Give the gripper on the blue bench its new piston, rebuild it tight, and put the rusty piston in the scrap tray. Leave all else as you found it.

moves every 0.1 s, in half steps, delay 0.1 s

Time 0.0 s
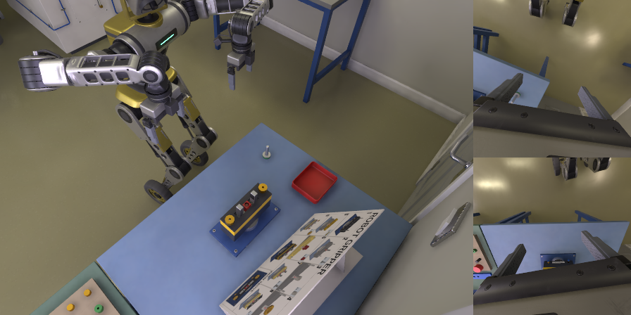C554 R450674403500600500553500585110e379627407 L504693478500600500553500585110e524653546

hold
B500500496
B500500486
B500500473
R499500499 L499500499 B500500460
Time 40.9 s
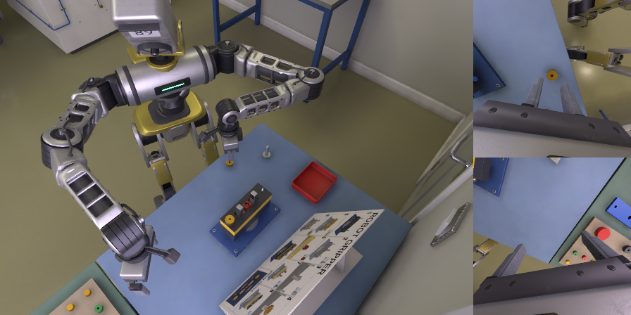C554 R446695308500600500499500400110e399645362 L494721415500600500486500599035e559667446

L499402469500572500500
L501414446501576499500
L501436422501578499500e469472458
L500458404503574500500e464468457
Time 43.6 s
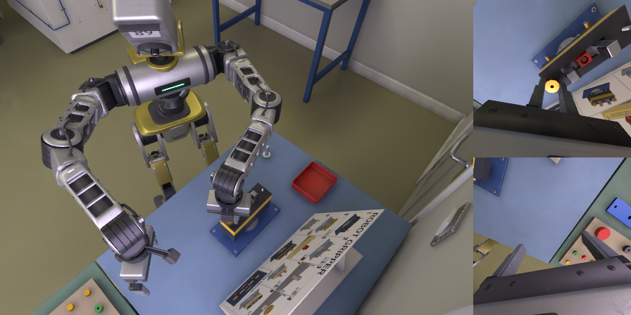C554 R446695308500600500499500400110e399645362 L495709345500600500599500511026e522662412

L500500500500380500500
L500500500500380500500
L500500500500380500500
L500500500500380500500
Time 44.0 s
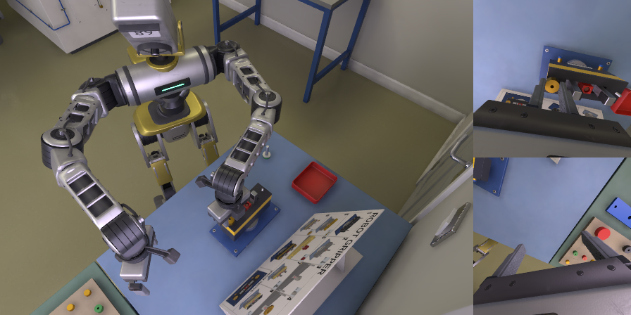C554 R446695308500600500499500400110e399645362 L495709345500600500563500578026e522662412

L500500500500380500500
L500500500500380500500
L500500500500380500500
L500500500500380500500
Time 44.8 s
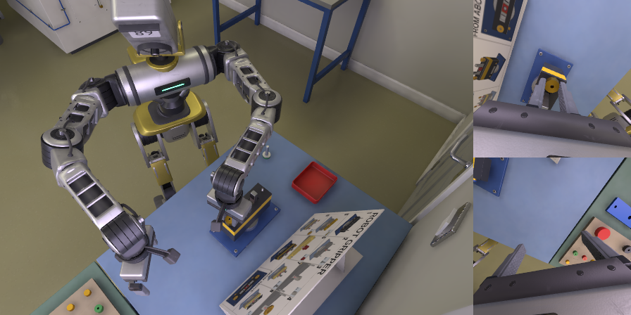C554 R446695308500600500499500400110e399645362 L495709345500600500406500534026e522662412

L500500500500380500500
L500500500500380500500
L500500500500380500500
L500500500500380500500
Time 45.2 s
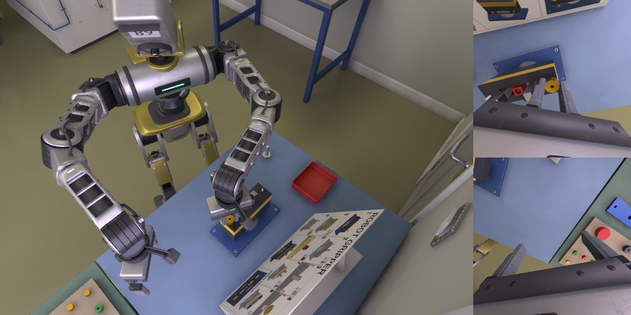C554 R446695308500600500499500400110e399645362 L495709345500600500415500448026e522661412

L500500500500380500500
L499500501500382500500
L499500501500382500500
L500500500500380500500
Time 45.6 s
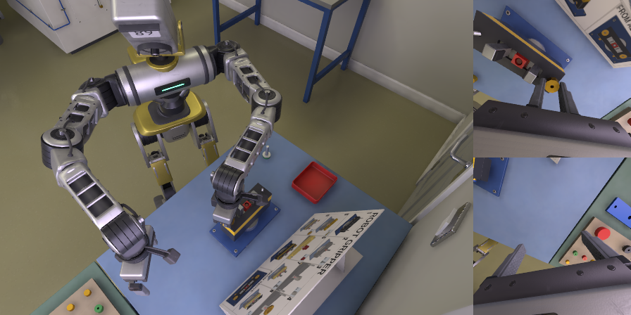C554 R447695308500600500499500400110e399645362 L495709345500600500487500401026e522661412

L500500500500380500500
L500500500500380500500
L500500500500388500500
L500500500500430500500
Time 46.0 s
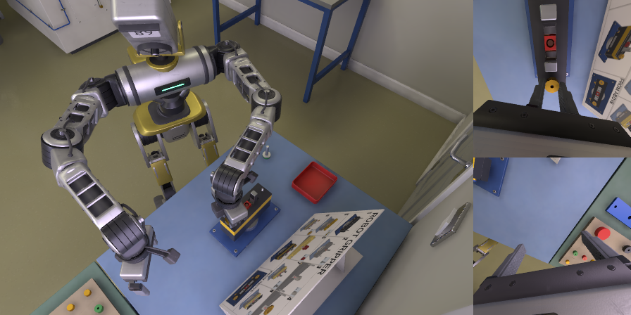C554 R446695308500600500499500400110e399645362 L495709345500600500560500420026e522660412

L500500500500482500510
L500500500500544500509
L500500500500594500500
L500500500500616500500
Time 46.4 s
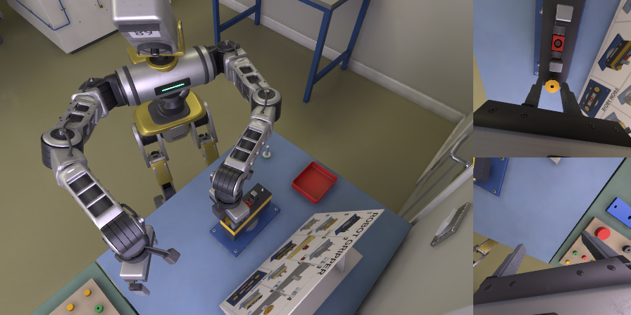C554 R446695308500600500499500400110e399645362 L495709345500600500557500418035e521660412

L500500500500620500500
L500500500500620500500
L500500500500620500500
L500500500500620500500
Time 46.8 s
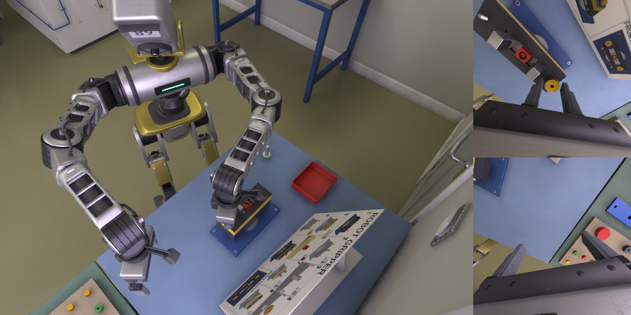C554 R446695308500600500499500400110e399645362 L495709345500600500472500404035e522661412

L500500500500620500500
L500500500500620500500
L500500500500620500500
L500500500500620500500
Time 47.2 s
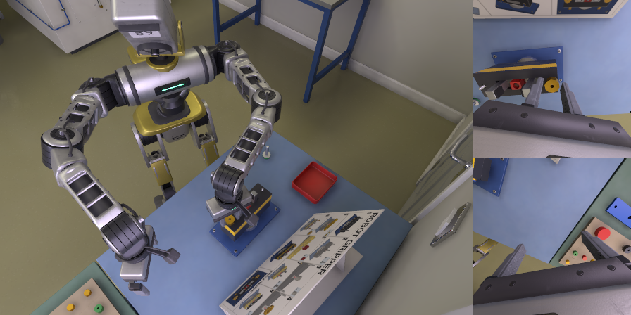C554 R446695308500600500499500400110e399645362 L495709345500600500407500462035e522661412

L500500500500620500500
L500500500500620500500
L500500500500620500500
L500502500500618500500
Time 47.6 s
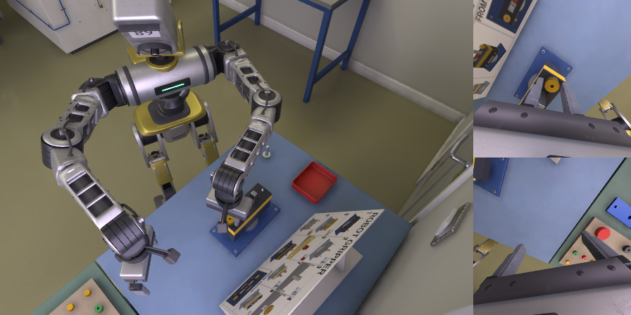C554 R446695308500600500499500400110e399645362 L495709345500600500413500549035e522661412

L500502500500618500500
L500500500500620500500
L500500500500620500500
L500500500500620500500
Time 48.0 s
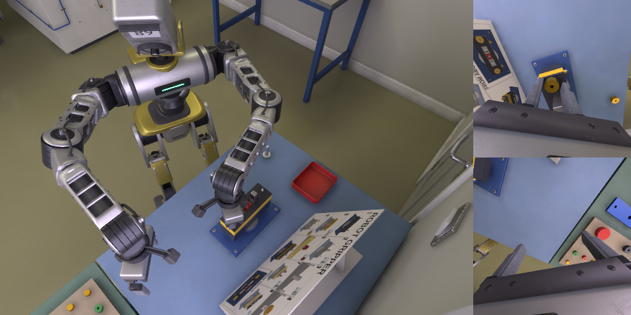C554 R446695308500600500499500400110e399645362 L495709345500600500483500599035e522662412

L500500500500620500500
L500500500500620500500
L500500500500620500500
L500500500501620499500
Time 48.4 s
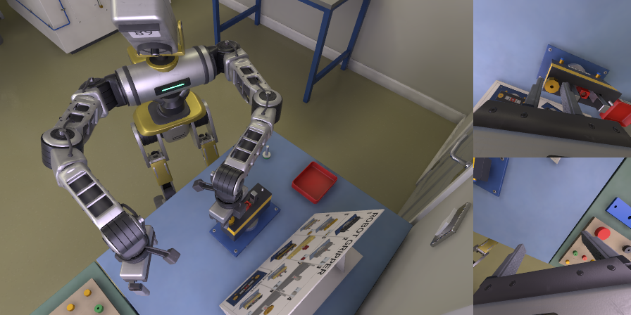C554 R446695308500600500499500400110e399645362 L495709345500600500575500567035e522662412

L500500500501612499500
L500500500500570500500
L500500500500516500479
L500500500500454500500
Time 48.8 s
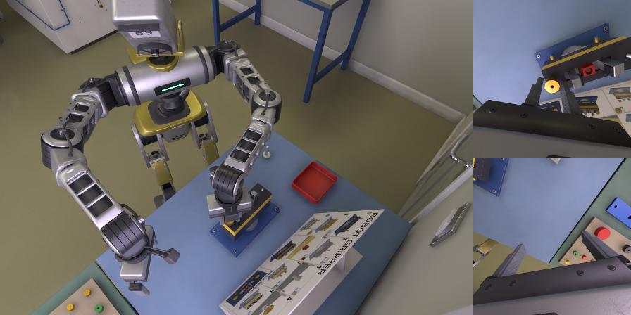C554 R446695308500600500499500400110e399645362 L495709345500600500598500520035e522662412

L500500500500406500500
L500498500500384500500
L500498500500380500500
L500498500500380500500
